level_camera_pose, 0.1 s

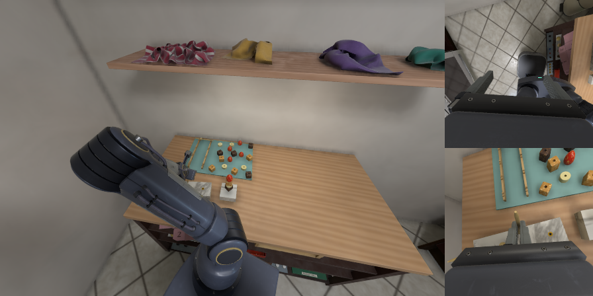R -181 638 485, 1 80 59, 96 15 -22, 5. L -466 291 -130, 0 100 0, 44 0 90, 110. Base. Head -64 43. Camera 1575, 0 69 73, 100 0 0
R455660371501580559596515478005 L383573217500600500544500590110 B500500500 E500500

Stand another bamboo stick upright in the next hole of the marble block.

R454660366503575566599507487000
